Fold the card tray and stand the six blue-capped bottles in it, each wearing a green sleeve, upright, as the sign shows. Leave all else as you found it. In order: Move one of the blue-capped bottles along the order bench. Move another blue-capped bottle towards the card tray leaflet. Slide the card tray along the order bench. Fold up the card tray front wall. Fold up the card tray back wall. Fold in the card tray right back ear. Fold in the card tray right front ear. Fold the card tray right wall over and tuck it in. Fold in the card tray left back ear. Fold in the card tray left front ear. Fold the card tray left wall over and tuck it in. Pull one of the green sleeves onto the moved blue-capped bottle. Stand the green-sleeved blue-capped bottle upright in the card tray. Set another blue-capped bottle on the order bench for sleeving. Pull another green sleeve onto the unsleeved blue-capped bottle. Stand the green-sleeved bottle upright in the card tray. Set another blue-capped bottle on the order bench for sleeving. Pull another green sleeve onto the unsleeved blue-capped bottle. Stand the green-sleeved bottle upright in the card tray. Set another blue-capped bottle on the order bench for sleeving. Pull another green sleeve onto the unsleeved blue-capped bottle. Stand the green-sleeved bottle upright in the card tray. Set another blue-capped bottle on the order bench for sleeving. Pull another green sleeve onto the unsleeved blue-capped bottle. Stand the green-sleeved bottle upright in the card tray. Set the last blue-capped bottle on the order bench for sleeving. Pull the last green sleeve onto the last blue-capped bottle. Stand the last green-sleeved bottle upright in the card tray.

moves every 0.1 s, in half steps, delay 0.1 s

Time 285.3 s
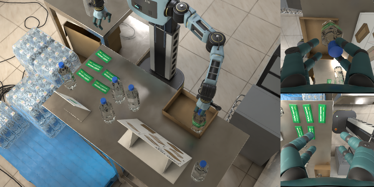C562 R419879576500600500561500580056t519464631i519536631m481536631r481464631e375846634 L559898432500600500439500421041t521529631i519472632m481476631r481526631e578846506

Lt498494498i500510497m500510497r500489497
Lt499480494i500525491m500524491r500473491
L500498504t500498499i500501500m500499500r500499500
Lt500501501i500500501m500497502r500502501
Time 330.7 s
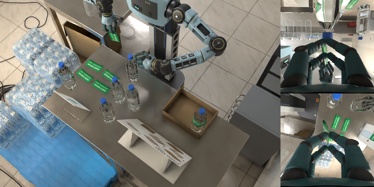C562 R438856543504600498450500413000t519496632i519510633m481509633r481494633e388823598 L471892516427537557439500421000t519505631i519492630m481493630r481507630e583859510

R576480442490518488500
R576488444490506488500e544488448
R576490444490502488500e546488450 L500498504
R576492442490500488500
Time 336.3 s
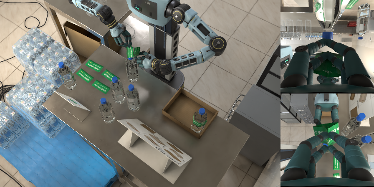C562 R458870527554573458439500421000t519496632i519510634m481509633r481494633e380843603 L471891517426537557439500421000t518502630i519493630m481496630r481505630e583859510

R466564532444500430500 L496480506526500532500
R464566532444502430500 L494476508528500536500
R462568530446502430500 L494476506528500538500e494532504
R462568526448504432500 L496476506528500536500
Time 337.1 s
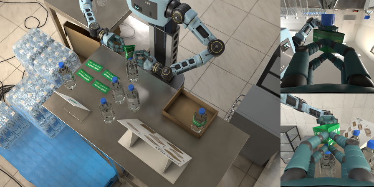C562 R449885534579502439439500421000t519496632i519510634m481510633r481494633e386883641 L469885518421500561439500421000t518502630i519493630m481496630r481505630e582866511

Lt500481486i500533476m500530477r500470477
R500500502 Lt500487491i500525484m500522485r500478485
Lt500493495i500516491m500513492r500487492
Lt500499499i500506497m500503497r500497497
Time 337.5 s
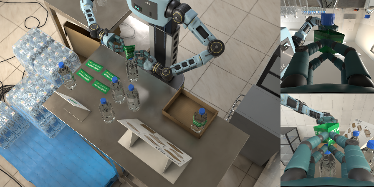C562 R449886534579500439439500421000t519496632i519511634m481510633r481494633e387884642 L469885518421499561439500421000t518503629i519493630m481495630r481505630e582867511

Lt500501500i500501499m500499499r500501499
Lt500501500
hold
Lr500499500
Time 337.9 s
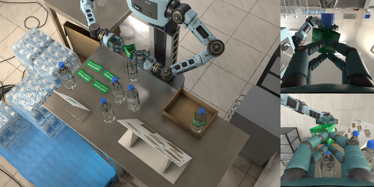C562 R449886534579500439439500421000t519496632i519511634m481510633r481494633e387884642 L469885518421500561439500421000t518506630i519492630m481493629r481507629e582867511

Lt500501501i500499501m500497502r500503502
Li500500501m500498502r500502502
Lt500500501i500501501m500499502r500500502
Lt500498501i500502501m500502501r500498501
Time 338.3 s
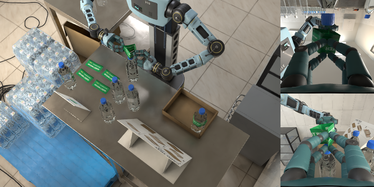C562 R449886534579500439439500421000t519496632i519511634m481510633r481494633e387884642 L469885518421500561439500421000t518507631i519491631m481491631r481509631e582867511

Lt500497500i500504500m500503500r500496500
Lt500496500i500505500m500504500r500495500
Lt500495500i500506500m500505500r500495500
Li500507499r500494500
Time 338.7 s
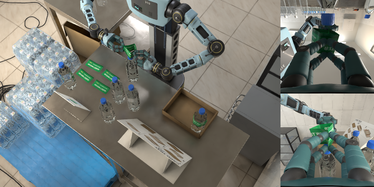C562 R449886534579500439439500421000t519496632i519511634m481510633r481494633e387884642 L469885518421500561439500421000t518506632i519493632m481493632r481507632e582867511

Lt500495499m500506499r500494499
Lt500484491i500525486m500522488r500477487
Lt500472482i500540470m500538472r500462471
Lt500466474i500547456m500545458r500455457
Lr500456458
hold
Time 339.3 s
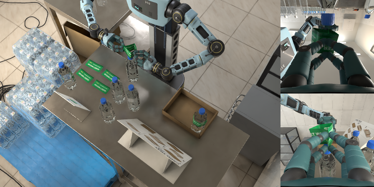C562 R449886534579500439439500421000t519496632i519511634m481510633r481494633e387884642 L469885518421500561439500421000t518503631i519494633m481495632r481504632e582867511

Lt500469476i500547456
hold
hold
hold
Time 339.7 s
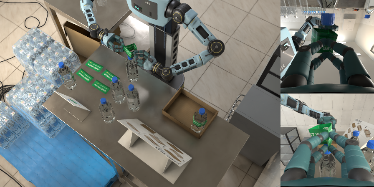C562 R449886534579500439439500421000t519496632i519511634m481510633r481494633e387884642 L469885518421500561439500421000t518502631i519494633m481495632r481504632e582867511

hold
hold
hold
hold
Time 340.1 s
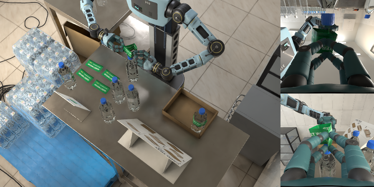C562 R449886534579500439439500421000t519496632i519511634m481509633r481494633e387884642 L469885518421500561439500421000t518502631i519494633m481495632r481504632e582867511

hold
hold
hold
hold
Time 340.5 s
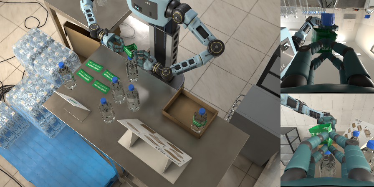C562 R449886534579500439439500421000t519496632i519511634m481509633r481494633e387884642 L469885518421500561439500421000t518502631i519494633m481495632r481504632e582867511

hold
hold
hold
hold
hold
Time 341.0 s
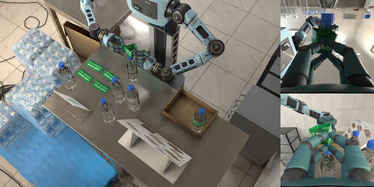C562 R449886534579500439439500421000t519496632i519510634m481509633r481494633e387884642 L469885518421500561439500421000t518502631i519494633m481495632r481504632e582867511

hold
hold
hold
hold
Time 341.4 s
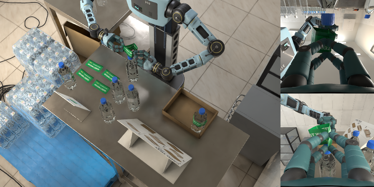C562 R449886534579500439439500421000t519496632i519510634m481509633r481494633e387884642 L469885518421500561439500421000t518502631i519494633m481495632r481504632e582867511

hold
hold
hold
hold
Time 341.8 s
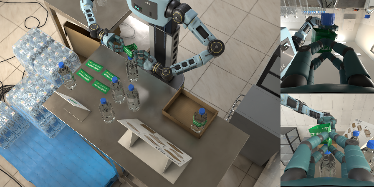C562 R449886534579500439439500421000t519496632i519510634m481509633r481494633e387884642 L469885518421500561439500421000t518502631i519494633m481495632r481504632e582867511

hold
hold
hold
hold
hold
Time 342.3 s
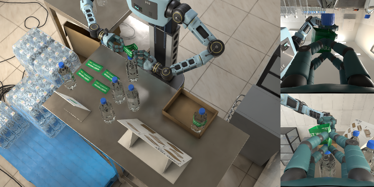C562 R449886534579500439439500421000t519496632i519510634m481509633r481494633e387884642 L469885518421500561439500421000t518502631i519494633m481495632r481504632e582867511

hold
hold
hold
hold
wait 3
